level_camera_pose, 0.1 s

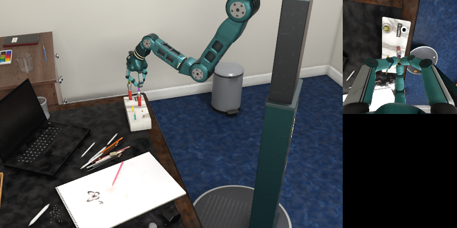R -167 975 1718, 1 100 7, 99 0 -15, 5, tips 0 -12 149, 9 5 148, -9 5 148. Base. Camera 1145, -1 56 83, 100 1 0
R458744680501600507599500485005t500500500i500500500m500500500 B500500500

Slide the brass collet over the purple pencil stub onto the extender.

R459747680501600507599500485001t500516491i481489486m519489486
